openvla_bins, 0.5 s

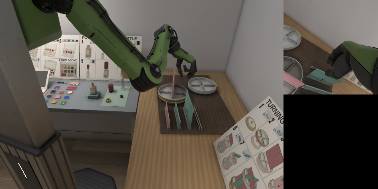R 210 -94 950, 4 88 48, 99 4 -15, 16, tips 15 31 124, 24 62 125, 7 62 125, -10 40 66. Base. Camera 670, 0 -83 -55

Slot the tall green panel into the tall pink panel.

140 182 126 92 101 127 44 128 128 128 128 128 128 128 128 128 128 128 128 128 128 128
